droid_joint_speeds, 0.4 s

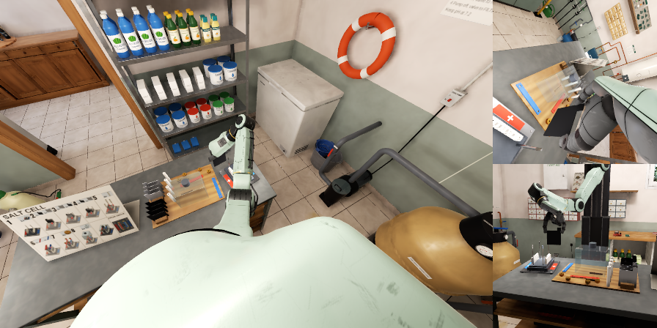R joints 45 35 75 47 -111 -119, 594 -308 238, 41 -5 -91, 13 99 1, 51, tips 20 7 149, 19 102 150, 8 53 77, -14 51 69. Torso joints 831. Base. Camera 84 -49 940, 43 -39 -82, -67 -74 0

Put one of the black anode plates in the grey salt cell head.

[0.25, 0.30, -0.77, -0.11, 0.13, -0.56, 0.69, 0.000, 0.000, 0.000, 0.000, 0.000, 0.000, 0.000, 0.000, 0.000, 0.000, 0.000, 0.000, 0.000, 0.000, 0.000, 0.000]
